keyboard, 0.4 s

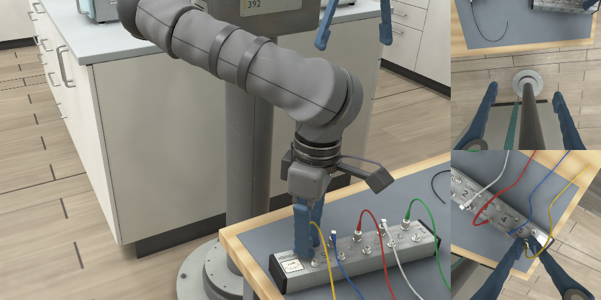R 122 492 532, 0 100 0, -46 0 -89, 10. L 251 284 883, 0 100 0, -98 0 -21, 124. Camera 546, 0 52 86, 100 1 0

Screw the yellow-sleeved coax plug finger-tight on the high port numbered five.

R> e46 x10
